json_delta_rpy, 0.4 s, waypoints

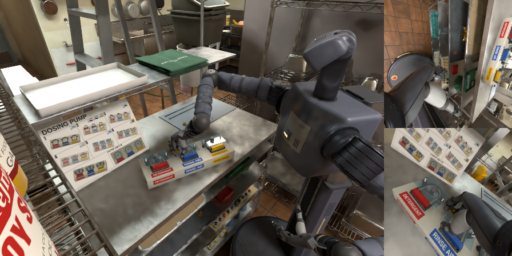R 541 -191 103, 10 9 -99, 62 -78 0, 36, tips 15 24 124, 24 69 126, 8 83 126, -12 62 119, -21 40 59. L 193 177 52, -13 -99 -5, -51 3 86, 96, tips 15 12 123, 21 -106 124, 4 -106 125, -13 -107 122, -28 -104 102. Base. Camera 609 601 771, -14 -82 -56, -98 18 -1

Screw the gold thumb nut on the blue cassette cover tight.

{"right": {"position": {"x": 3.3, "y": -3.0, "z": -1.5}, "rotation": {"roll": -0.2, "pitch": -0.2, "yaw": -3.1}, "grip": 0.34, "thumb": {"thumb_x": 0.2, "thumb_y": 0.7, "thumb_z": -0.1}, "index": {"index_x": -0.5, "index_y": 0.2, "index_z": 0.1}, "middle": {"middle_x": -4.3, "middle_y": -7.8, "middle_z": -1.7}, "ring": {"ring_x": 0.9, "ring_y": 15.3, "ring_z": 3.0}}, "left": {"position": {"x": 0.7, "y": -0.7, "z": -0.1}}, "base": {"forward": 0.2, "left": 0.0, "turn_left": 0.0}}
